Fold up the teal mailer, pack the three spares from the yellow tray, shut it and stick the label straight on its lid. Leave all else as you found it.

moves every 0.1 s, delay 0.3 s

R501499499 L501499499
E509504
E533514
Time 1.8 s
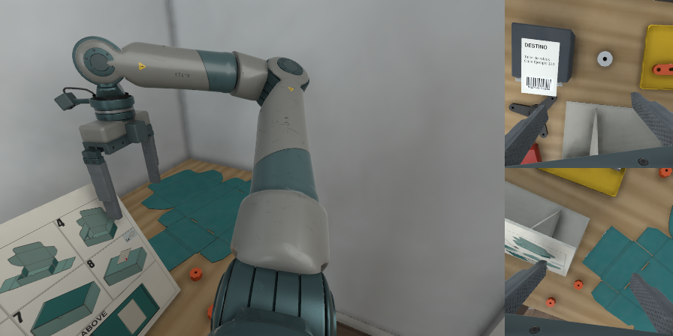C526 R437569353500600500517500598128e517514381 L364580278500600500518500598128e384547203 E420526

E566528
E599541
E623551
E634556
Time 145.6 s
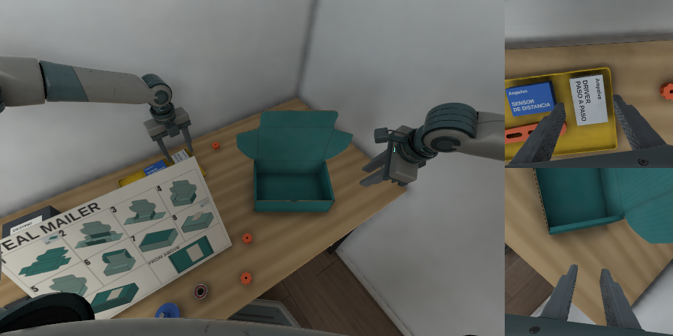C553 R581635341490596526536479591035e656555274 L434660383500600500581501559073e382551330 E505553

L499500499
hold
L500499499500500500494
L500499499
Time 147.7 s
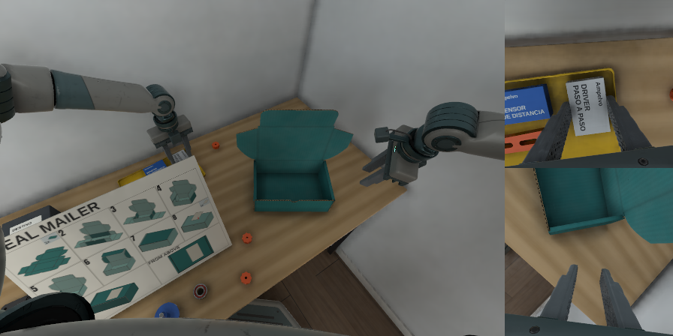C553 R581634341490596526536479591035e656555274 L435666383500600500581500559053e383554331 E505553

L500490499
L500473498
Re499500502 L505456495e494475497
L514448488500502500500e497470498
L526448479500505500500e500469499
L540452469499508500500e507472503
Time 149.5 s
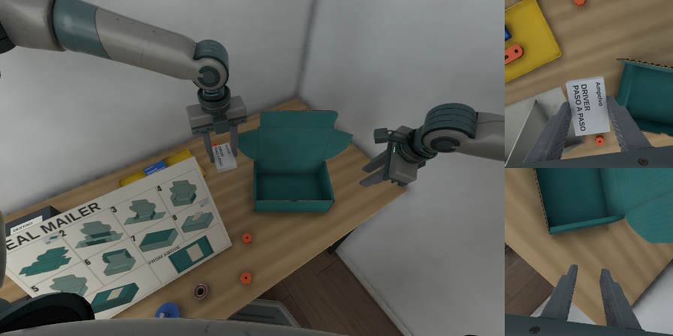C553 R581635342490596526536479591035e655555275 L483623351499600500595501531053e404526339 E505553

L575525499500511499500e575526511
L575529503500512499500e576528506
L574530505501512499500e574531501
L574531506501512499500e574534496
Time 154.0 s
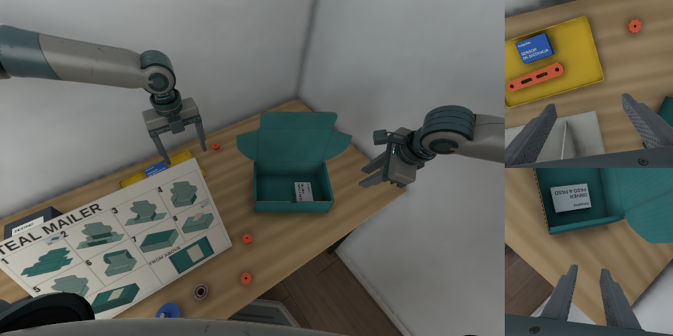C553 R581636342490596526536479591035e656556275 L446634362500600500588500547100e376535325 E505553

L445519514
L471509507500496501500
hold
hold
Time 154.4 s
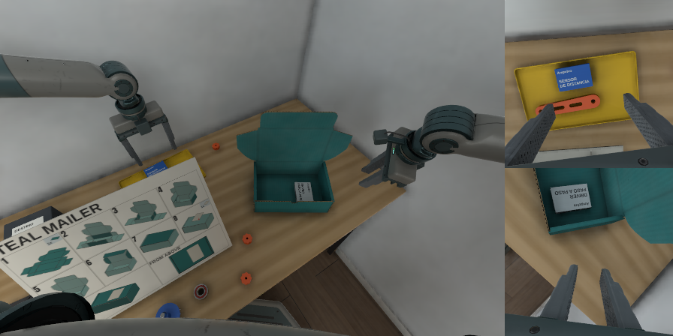C553 R581636342490596526536479591035e656555275 L419643370501600500581500559105e364541315 E505553

hold
hold
hold
L501520499501500500494
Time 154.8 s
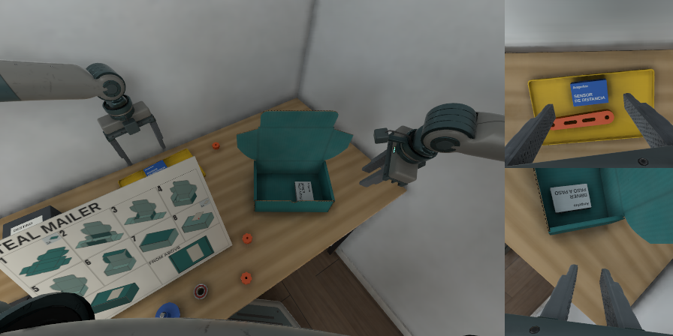C553 R581635342490596526536479591035e656555275 L412645373500600499578500562105e362542313 E505553

L501541498
L501553497500501500494
L500548498e512523513
L500538498500501500494e510518509
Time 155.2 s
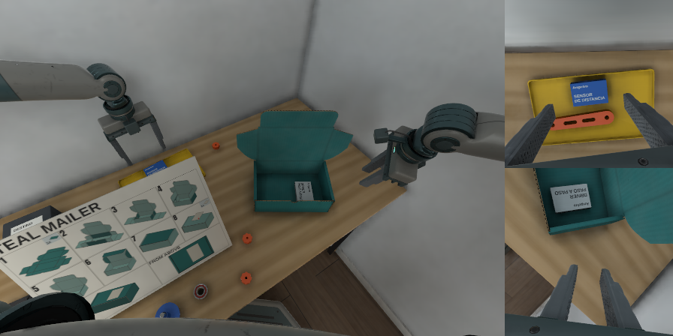C553 R581635342490596526536479591035e656555275 L412648373500600500578500562099e363545315 E505553

L500529498e508514507
L500518498501500500500e505509504
hold
hold
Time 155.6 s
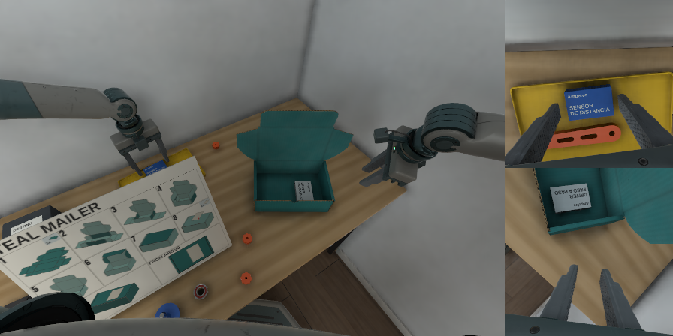C553 R581635341490596526536479591035e656555274 L412663372500600499579501561089e365551317 E505553

hold
L500498500500500500503
L500498500500500500494
L500499500500500500494
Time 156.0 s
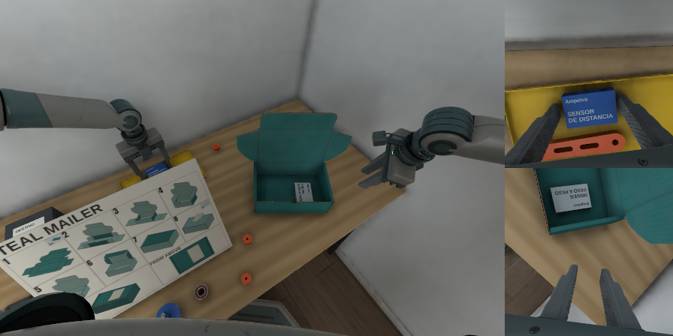C553 R581637341490596526536479591035e656556275 L412670372500600500579500561089e366555318 E505553

L500499499500500500494
L500499499500500500494
L500499499500500500494
hold
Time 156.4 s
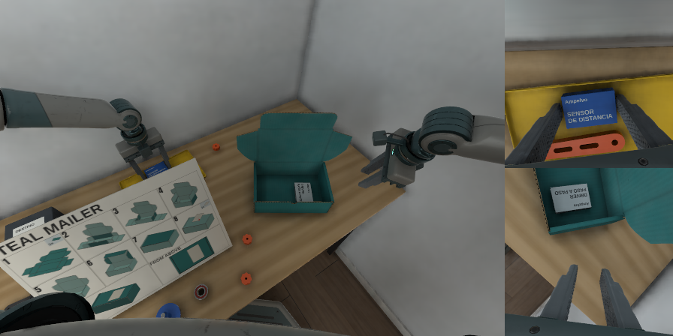C553 R581637342490596526536479591035e656556275 L412670372500600500579500561086e366555318 E505553

hold
L500499499500500500494
hold
hold
L500499499501500500494
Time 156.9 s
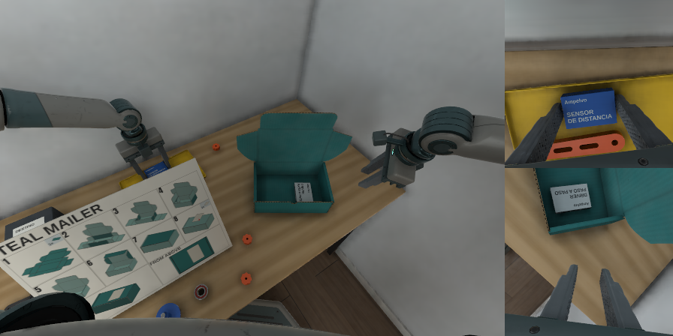C553 R581637342490596526536479591035e656556275 L412670372500600500579500561080e366555318 E505553

hold
hold
hold
L501480499500500500494
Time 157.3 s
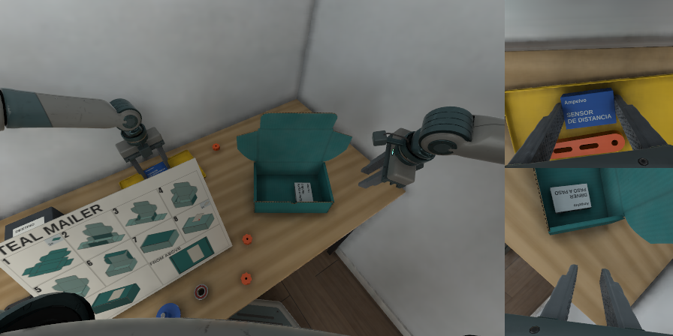C553 R581637342490596526536479591035e656556275 L412670372500600500579500561073e366555318 E505553

L504461498
L516447495500502500500
L530447489499505500500e503474502
L549452484499509500500e513475512
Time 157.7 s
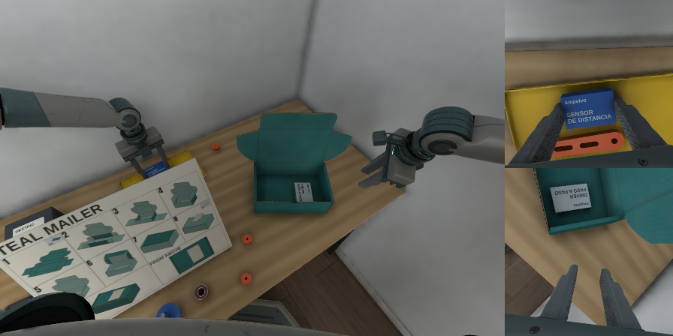C553 R581637341490596526536479591035e656556274 L413665372500600501579500561073e365552316 E505553

L563457480499511500500e523476520
L572460478499513500500e531477526
L575463477499513500500e537479529
R500499499 L575462476500513500500e540480529
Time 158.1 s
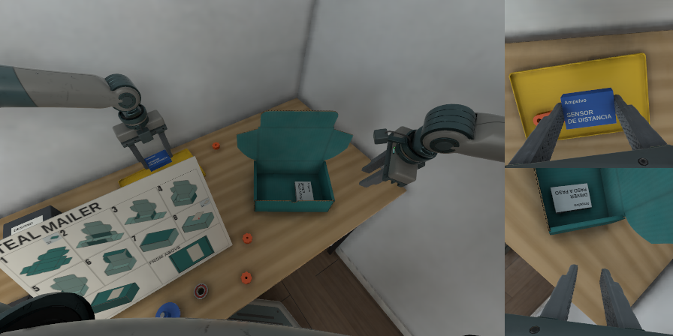C553 R581636342490596527536478591035e656555275 L426647368500600501584500555073e367543319 E505553

L575462476500513500500e544478529
L575464476500513499500e550479529
L576466476499513499500e556479529
L577472475499513499500e560483528
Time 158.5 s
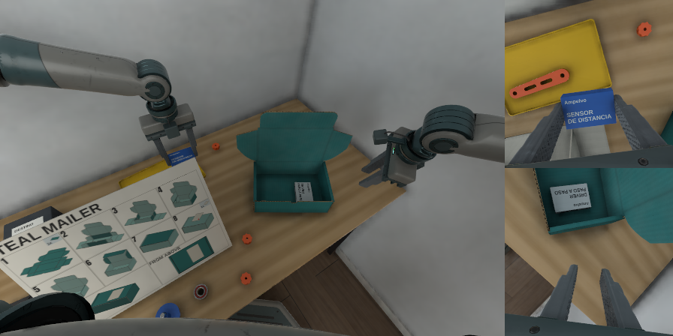C553 R581636342490596526536479591035e656556275 L448636361499600501590500543073e376537325 E505553

L578479474499514500500e567488528
L580490473500514500500e572495527
L581501475500514499500e577503525
L579516482500513499500e577514522
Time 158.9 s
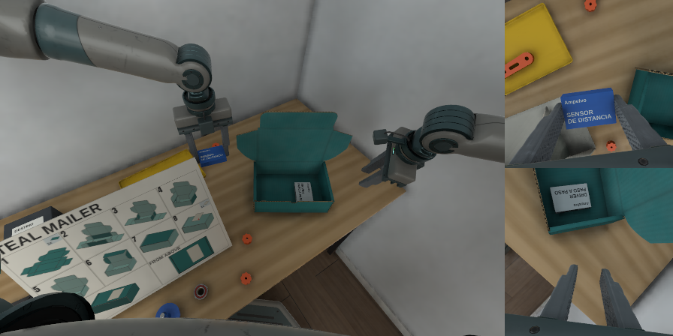C553 R581636342490596526536479591035e655555275 L474625353500600500596500529073e394529335 E505553

L576529491500514499500e576524518
L571542500500514499500e573536514
L563547506501513499500e566539509
L542536506501509499500
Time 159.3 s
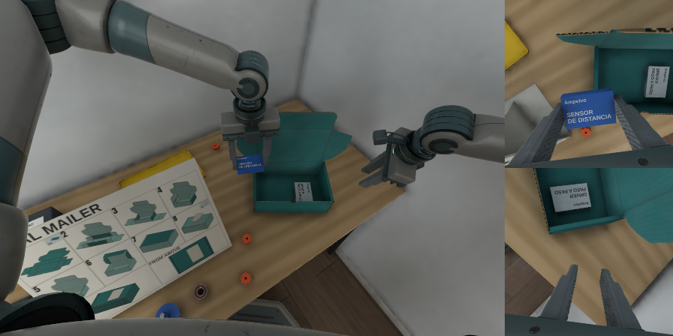C553 R581636342490596526536479591035e655556275 L501627346499600500599501513073e419529344 E505553

L521520503
hold
hold
hold
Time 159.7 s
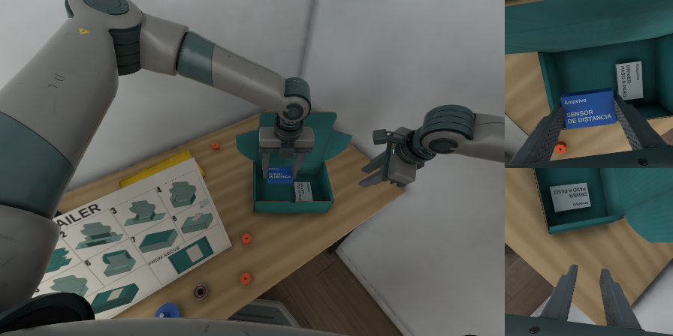C553 R581636341490596526536479591035e655555274 L521640346499600499600501499073e442540347 E505553

hold
L499499500
hold
L498499500
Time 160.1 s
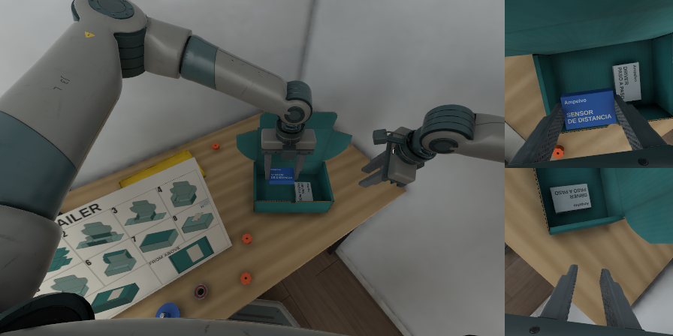C553 R581636342490596526536479591035e655555275 L522641347500600500600500498073e443541347 E505553

hold
L498499500
hold
hold
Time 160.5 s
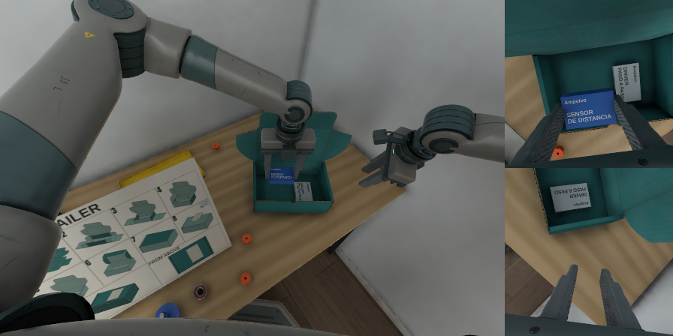C553 R581636342490596526536479591035e655555275 L522641347500600500600500498073e443541347 E505553

hold
L499522499
L498546500
L498563499e510544500
L499563500e510542499
L499551499
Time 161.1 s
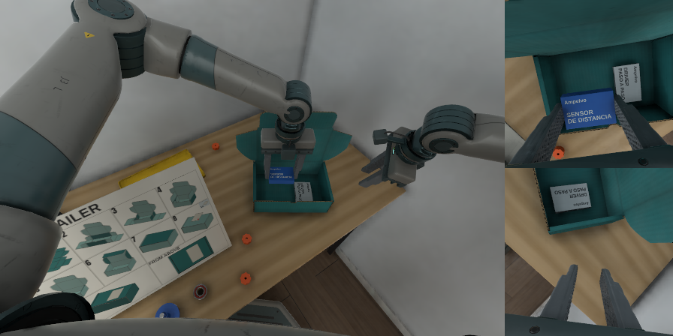C553 R581636342490596526536479591035e655555275 L522642348500600500600500498073e443542347 E505553

L499539498
L499520499
L499509499500500499514
L499502499500500499512
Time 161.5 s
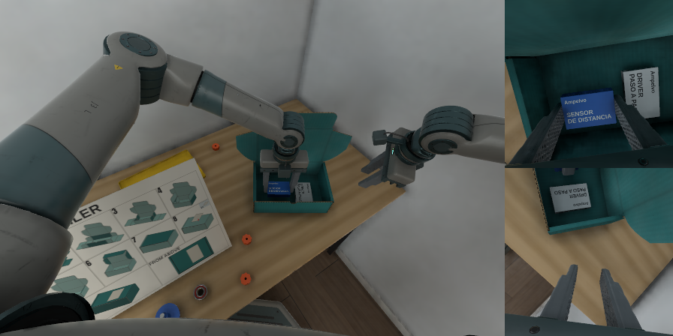C553 R581636341490596526536479591035e655555274 L521665347499600500600501498073e447558347 E505553

hold
hold
hold
L499499499
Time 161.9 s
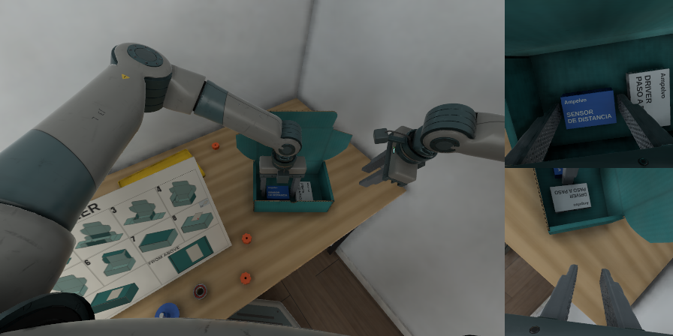C553 R581635342490596526536479591035e655555275 L521668347500600500600500498085e447560347 E505553

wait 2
L499470499
L498441499500500500503e492459503
L490419498500502500500
L476418495500505501494
L454433493500510501500
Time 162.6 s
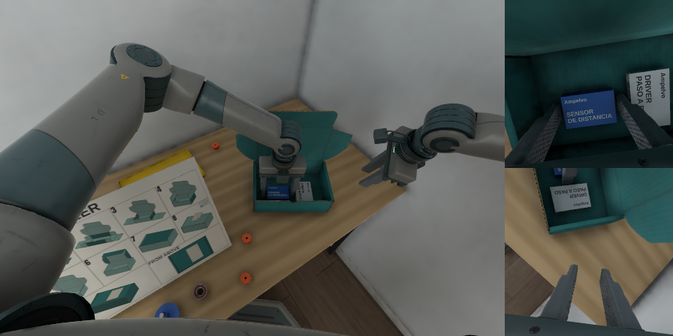C553 R581636341490596526536479591035e655555275 L521667347500600500600500498085e446559347 E505553

L435450494500515500495e435463492
L421470504499518500500e425477488
L416482517499520500497e423487484
L416493528499520501500e424495480
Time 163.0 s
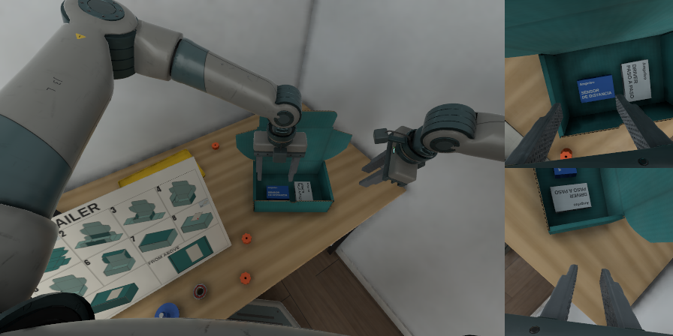C553 R581635342490596526536479591035e655555275 L515641347500600501600500493082e436540347 E505553

L417498532499520501497e428502477
L416504527500520501500e430505473
L413509517500520501496e431509469
L411513505500520501500e432509464
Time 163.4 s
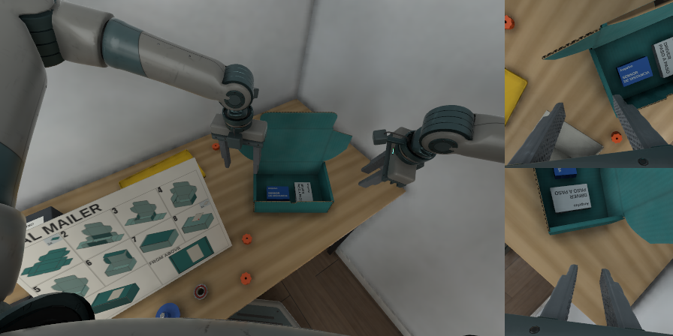C553 R581636342490596526536479591035e655556275 L486633353501600500595499469071e404534340 E505553

L411516496500520501497e433511459
L412518492500520501500e437512456
L413519490500520501497e440512452
L414519489500519501500e445512450
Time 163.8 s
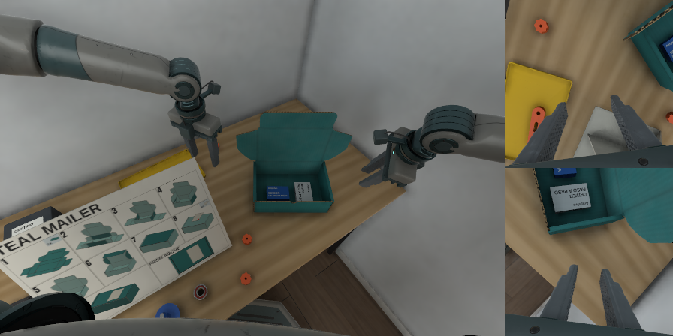C553 R581636341490596526536479591035e655556274 L460636359500600500586500450067e386536332 E505553

L418518490500518501500e452512451
L442512492500513500500e468508465
L469506496
hold
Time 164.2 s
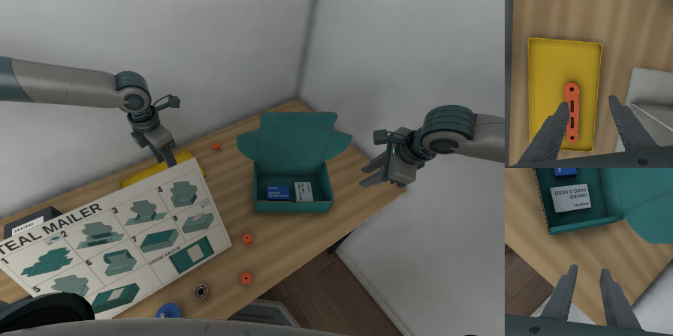C553 R581636342490596526536479591035e656555275 L427643356500600500571500429061e360541311 E505553

hold
hold
hold
hold
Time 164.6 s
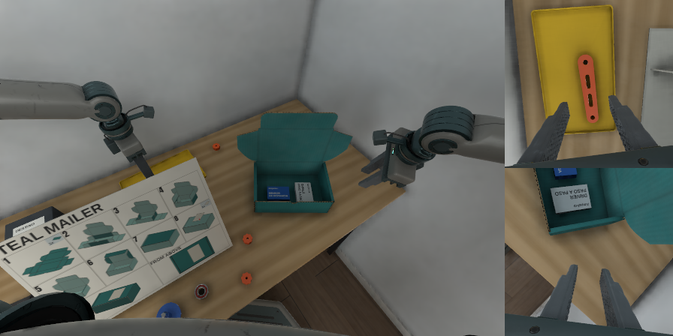C553 R581637342490596526536479591035e656556275 L416646355501600500564499423061e356543307 E505553

L500499498
L501499498
L501499498
hold
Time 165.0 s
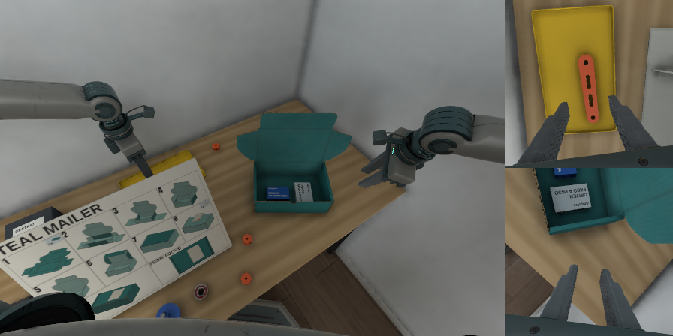C553 R581637342490596526536479591035e656556275 L416646355500600500564500423061e356543307 E505553

hold
hold
L501521498500500500494e504515506
Re500502501 L501542498e506528509
L501554498
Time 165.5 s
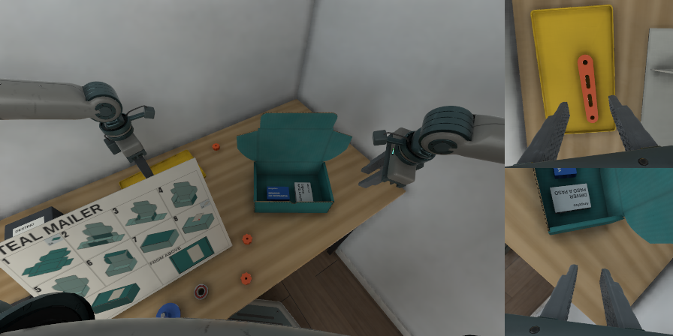C553 R581637342490596526536479591035e656556275 L416646355500600500564500423061e356543307 E505553

L501549500501500500494
L501539500
L501530498501500500494
L500518498
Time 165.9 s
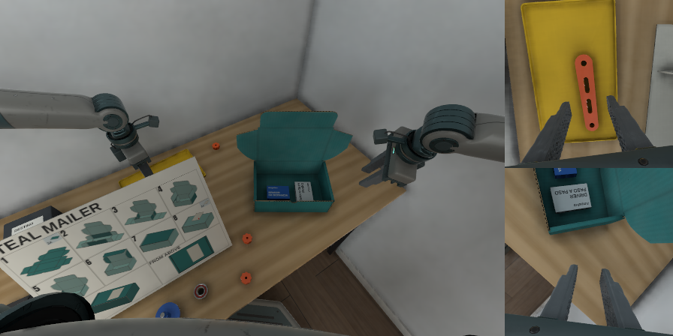C553 R581635342490596526536479591035e656555275 L416658355500600499564499423049e358550310 E505553

L500508499
hold
hold
L500499499500500500494
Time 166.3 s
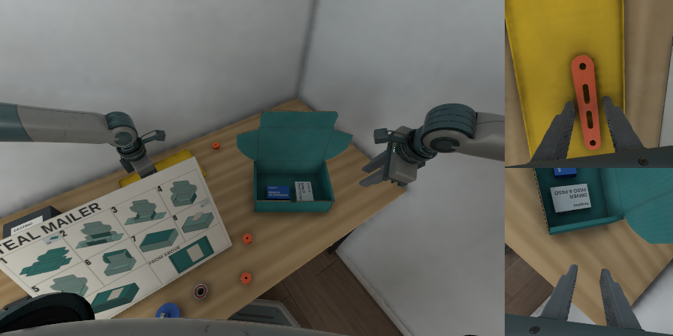C553 R581635342490596526536479591035e656555275 L417667355500600500564500423043e359554311 E505553

hold
L500499499500500500494
hold
L500499499500500500494
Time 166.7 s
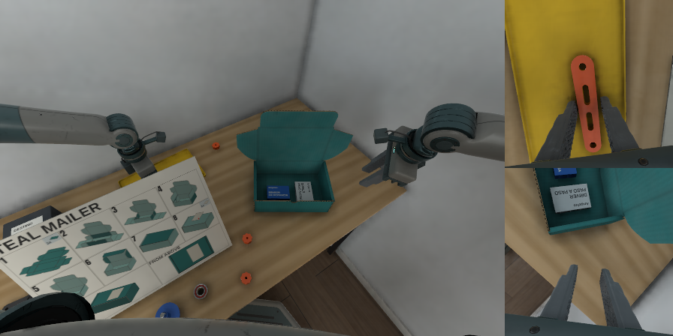C553 R581635342490596526536479591035e656555275 L417668355500600500564500423037e359555311 E505553

hold
L500499499500500500494
hold
L500499499500500500494
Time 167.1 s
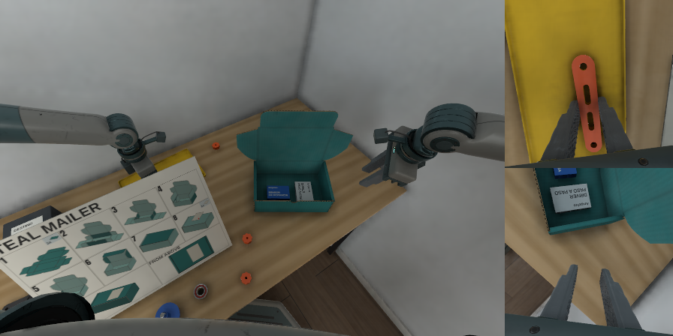C553 R581635342490596526536479591035e656555275 L417668355500600500564500423028e359555311 E505553

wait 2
L502479500
L507459500
L521444502501503500500e504474503
L537442502500506500500
L553445505500509500500
L563448506499510501500
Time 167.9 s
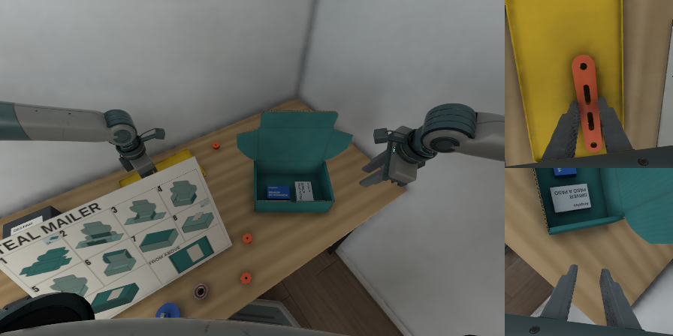C553 R581635342490596526536479591035e656555275 L418660355500600500564500423028e358550310 E505553

L567450506499511501500e542474538
L569452504500512500500e548472538
L572460497500516500500
L575471488500520499500
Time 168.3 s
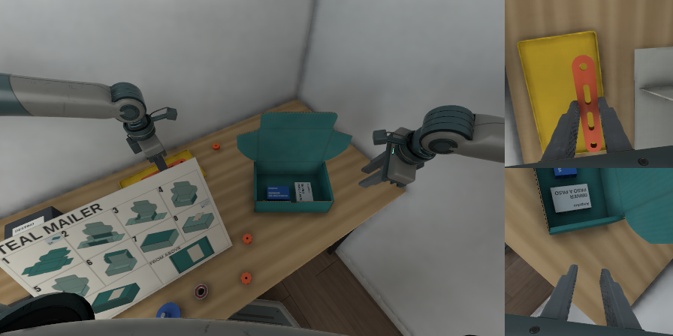C553 R581636342490596526536479591035e656555275 L433645357500600500557500418028e365545317 E505553

L577484478500525499500
L577495471500527499500e562496534
L578502468500529500500e567499533
L578506468500528500500e574504531
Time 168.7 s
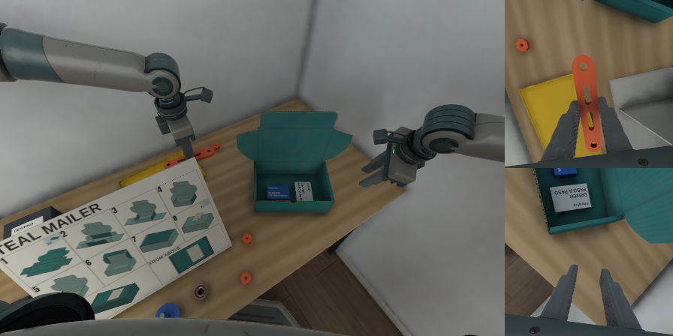C553 R581636342490596526536479591035e655555275 L460630355499600500539500408028e386535332 E505553

L579510474500522500500e576508527
L580513483500513499500e579512522
L580517491500506499500e581517517
L581519497e581520512
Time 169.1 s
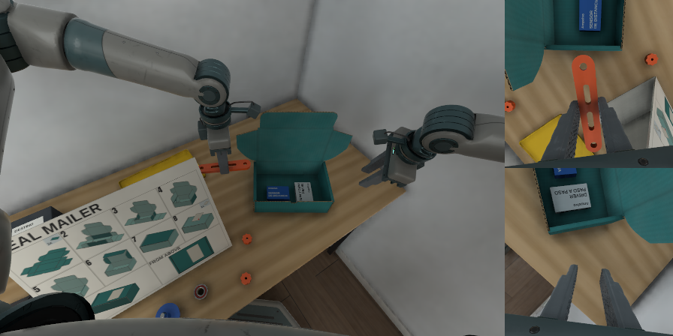C553 R581636342490596526536479591035e655555275 L486631345499600500507500400028e410535342 E505553

L581520500
L577519501
L554513500
L527506500
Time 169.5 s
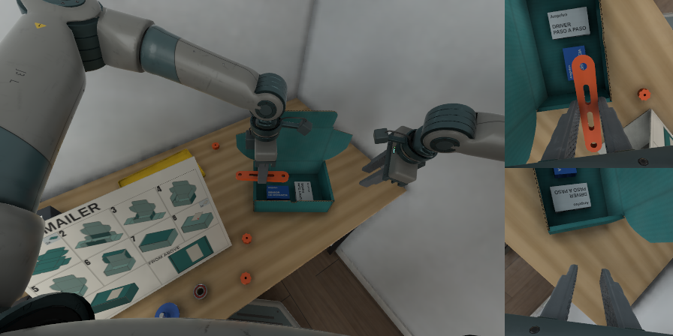C553 R581635342490596526536479591035e655555275 L514636342499600500499500400028e438540347 E505553

hold
hold
L498499500500500499500
hold
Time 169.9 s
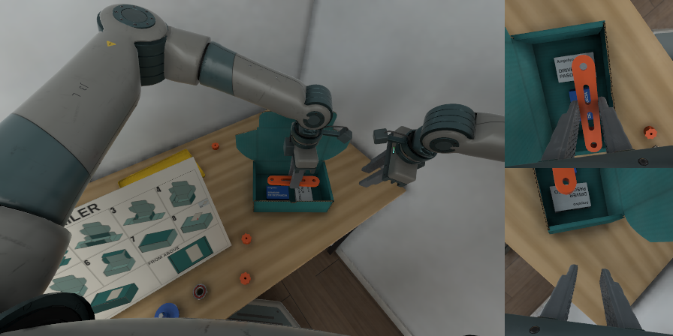C553 R581636341490596526536479591035e654555275 L531641342499600500499500400028e451545347 E505553

L500510502
L500529507
L500546509e508531499
L499554509e508535498
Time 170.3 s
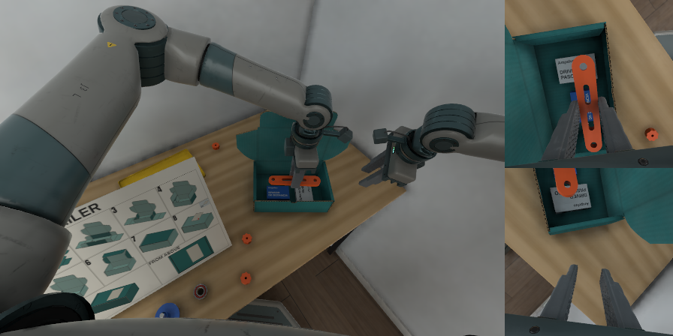C553 R581636342490596526536479591035e655555275 L531641342500600500499500400028e451545347 E505553

L499548506
L499538502
L499524500
L499512499
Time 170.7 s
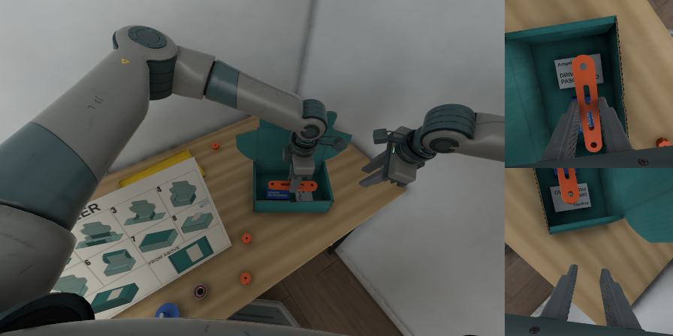C553 R581636342490596526536479591035e655555275 L531656345500600499499499400028e453557346 E505553

L499504499500500500515
L499500499
hold
hold
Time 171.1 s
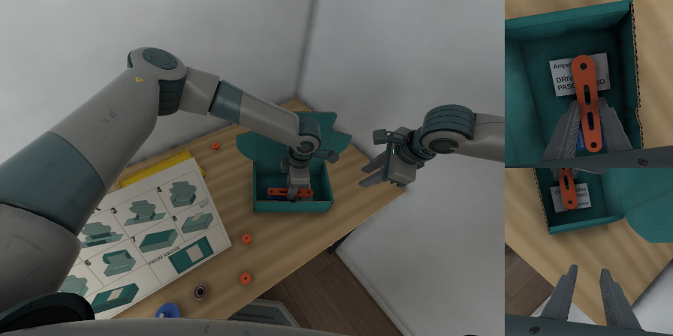C553 R581636341490596526536479591035e655555275 L531665346500600500499500400028e454561346 E505553

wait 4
L498499500
hold
hold
hold
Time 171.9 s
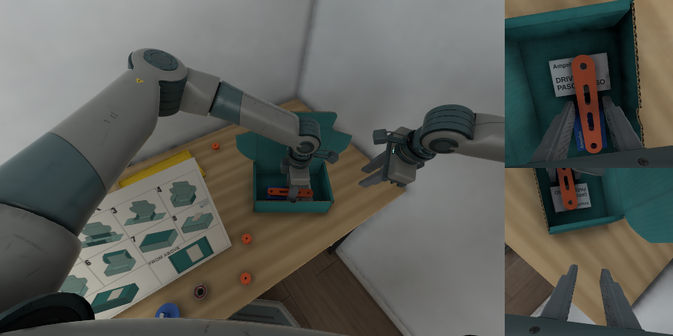C553 R581636342490596526536479591035e655555275 L531665346500600500499500400043e454561346 E505553

hold
L499474497
L499449494500500500497e496467503
L499429489501500500507e492453504
L499430484500500500500e495452501
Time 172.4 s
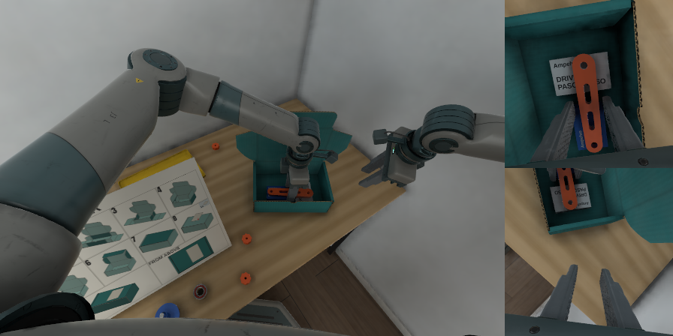C553 R581636342490596526536479591035e655555275 L531665346500600500499500400043e454561346 E505553

L498451486e497467500
L499474492e498486500
Re499501502 Le499498501
hold
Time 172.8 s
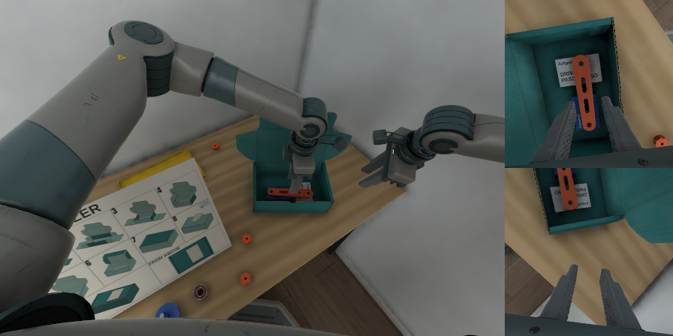C553 R581636341490596526536479591035e655555275 L531646343500600501498501400040e451548347 E505553

hold
hold
hold
hold
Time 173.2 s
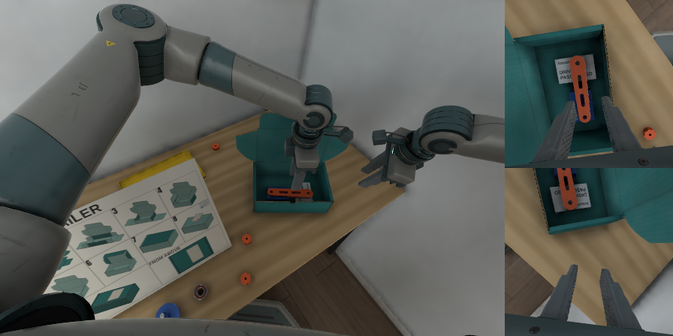C553 R581636342490596526536479591035e655556275 L531640342500600500499500400040e451544347 E505553

hold
B499500501
B492499506
B478497516
